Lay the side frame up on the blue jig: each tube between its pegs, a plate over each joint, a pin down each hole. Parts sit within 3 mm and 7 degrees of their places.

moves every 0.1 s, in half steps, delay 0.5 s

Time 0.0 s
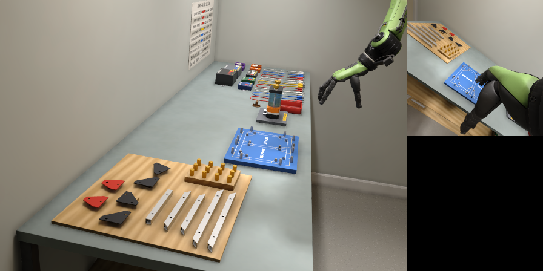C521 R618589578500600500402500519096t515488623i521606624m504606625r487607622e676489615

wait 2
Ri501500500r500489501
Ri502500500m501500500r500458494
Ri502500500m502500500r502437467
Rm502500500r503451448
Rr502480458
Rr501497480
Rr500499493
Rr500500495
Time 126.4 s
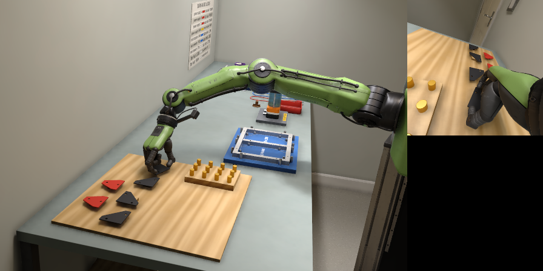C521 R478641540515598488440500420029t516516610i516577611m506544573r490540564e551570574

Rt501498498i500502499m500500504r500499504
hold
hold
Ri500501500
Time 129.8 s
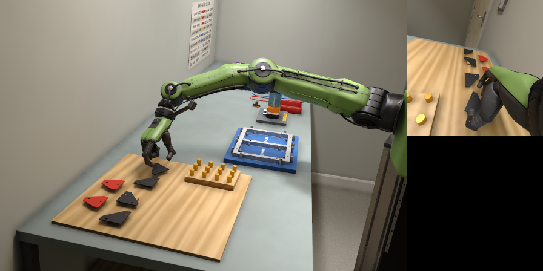C521 R477635539520597483433500426035t516512611i515581612m506544574r490540566e551570573

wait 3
R500510500500502500500
R500522500501504503500
R500524500
R500518500501502503500
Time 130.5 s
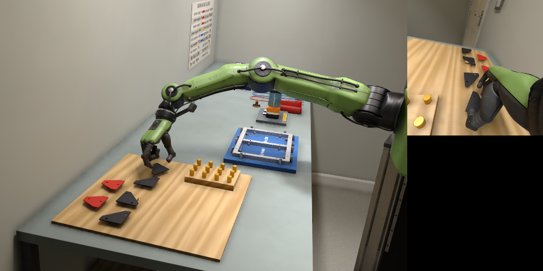C521 R477636539519596482431500427035t516512611i515581612m506544574r490540566e551570574

R500512500
R503508499502500501500
hold
hold
Rt501504496i501496495
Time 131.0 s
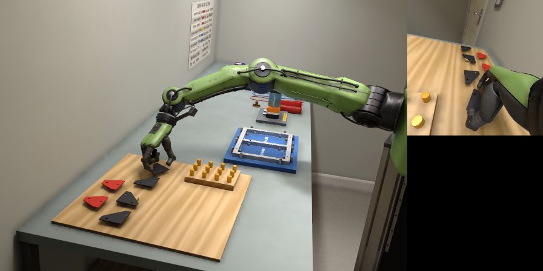C521 R477639539518597482430500428035t516512611i515581612m506544574r490540566e551570575

Rt500503500i501497500m500500499r500500499
Rt499505499i500496499m500500497r500500497
Rt499504500
R500500500i500496499m500500497r500500497
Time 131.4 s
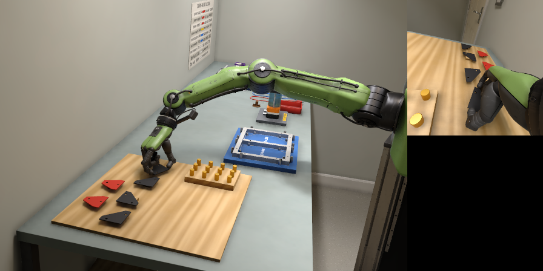C521 R477641539517597483430500429035t516512611i515581612m506544574r490540566e551571575

Rm500500497r500500497
Rm500500497r500500497
Rm500500497r500500497
hold
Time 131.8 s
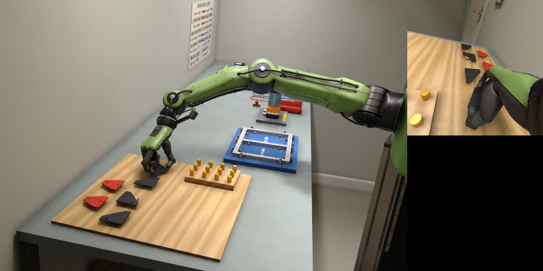C521 R477641539517597483430500429032t516514610i516579611m506544573r490540565e551571575

R500490500m500500497r500501498
R500480500499498497500
R500470500
R500466500498498495500m500501499r500501499e499498493
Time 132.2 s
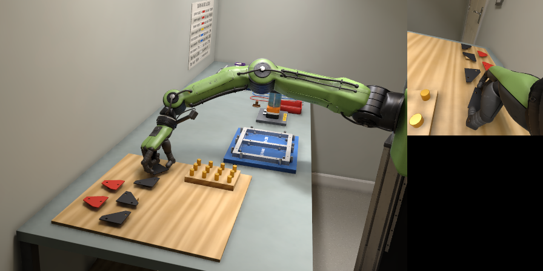C521 R477641539517597483430500429032t515514610i515579611m506544569r490540561e551571575

R498458499498496495500
R500462500498496495500
R501472498
hold
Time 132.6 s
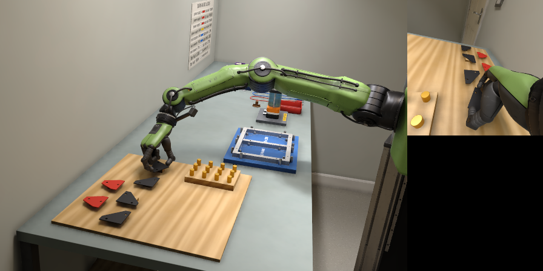C521 R477639539518597482430500428032t515514610i515579611m506544566r490541558e551570574

hold
hold
R500500500
R502500496
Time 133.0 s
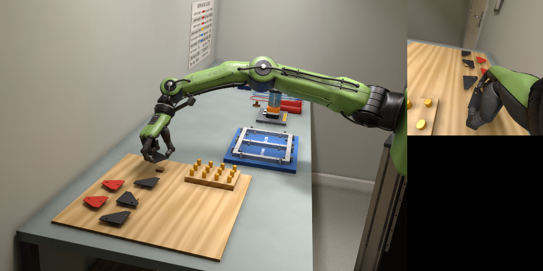C521 R477631539521596482432501427033t515514610i515579611m506545565r490542557e551569573

R510500482500494500500
R518500462500486500500
R529498441499478502500
R539498423499474502500
R549498414499470502500
R557496409499468502500
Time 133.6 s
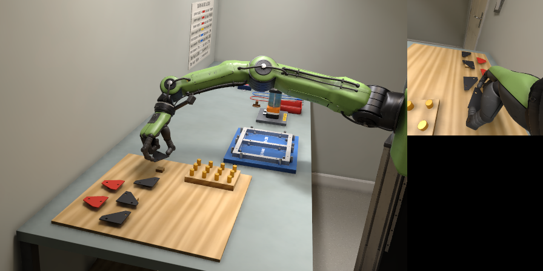C521 R477630538522596481432501426033t515514610i515579611m506545565r490542557e551568572

R562496409499468502500
R566494410500470504500
R570492416500470504500
R572488422500470504500
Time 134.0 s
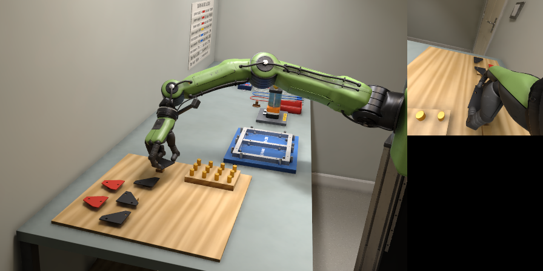C521 R484630526524596485445501417033t515514610i515579611m506545565r490542557e551565570

R563492437500476504500
R546492456500484504500
R524494478499492502500t501504500r500501500
R511498494
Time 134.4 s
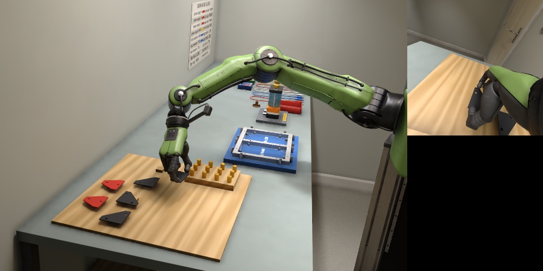C521 R496630507524597491465500406033t515514610i515579611m506545565r490542557e551559564

hold
hold
hold
B496500500
